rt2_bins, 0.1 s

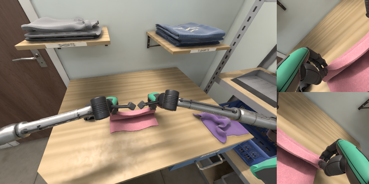R 481 -176 875, 10 -1 -100, 100 1 9, 0, tips 16 45 121, 18 61 126, 4 57 125, -13 52 121, -27 54 109. L 488 20 877, 9 -1 -100, -99 12 -9, 0, tips 18 -44 121, 22 -60 126, 4 -57 125, -12 -52 122, -28 -53 109. Base. Head -12 36. Camera 129 -18 1329, 73 -17 -66, -21 -98 2

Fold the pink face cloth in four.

0 123 129 122 128 128 128 255 128 128 128 128 128 128 128 128 128 128 128 128 128 128 128 123 128 122 128 128 128 255 128 128 128 128 128 128 128 128 128 128 128 128 128 128 128 128 128 128 128 128
